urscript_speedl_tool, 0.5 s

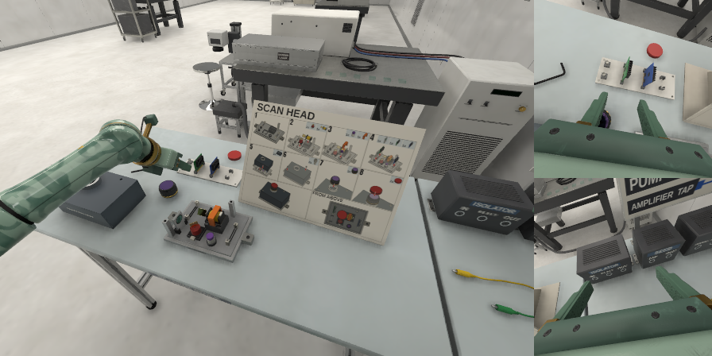R 590 344 247, 31 65 70, 92 -1 -40, 110. L -265 433 507, 19 80 57, 95 -1 -31, 53. Base. Camera 531, 0 69 72, 100 0 0

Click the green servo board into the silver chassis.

speedl(in_tool([0.000, 0.000, 0.000, 0.00, 0.00, 0.00]), a=5) # right
rq_move(1) # right
speedl(in_tool([0.081, 0.002, 0.100, -0.01, 0.07, 0.01]), a=5) # left
rq_move(132) # left
set_base([0.000, 0.000, 0.000])
